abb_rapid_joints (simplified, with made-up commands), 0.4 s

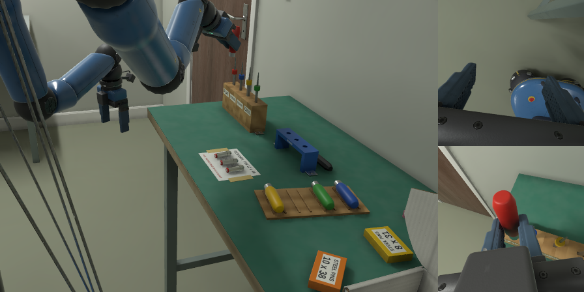R joints -35 46 70 -26 -69 30, 741 131 1047, 80 5 -60, 6 -100 0, 24. L joints 23 9 96 1 -103 159, 469 376 776, 4 0 -100, 2 -100 0, 94. Torso joints 640. Base. Camera -262 -765 1347, 66 61 -43, 70 -72 5
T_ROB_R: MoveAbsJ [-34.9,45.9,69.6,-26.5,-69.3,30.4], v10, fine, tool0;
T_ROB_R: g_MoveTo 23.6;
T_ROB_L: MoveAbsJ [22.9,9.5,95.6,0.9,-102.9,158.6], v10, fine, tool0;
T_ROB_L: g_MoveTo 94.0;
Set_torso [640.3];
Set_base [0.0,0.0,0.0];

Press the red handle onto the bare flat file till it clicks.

T_ROB_R: MoveAbsJ [-35.5,46.8,60.5,-35.7,-54.1,39.0], v100, fine, tool0;
T_ROB_R: g_MoveTo 0.0;
Set_base [0.0,-0.1,0.0];
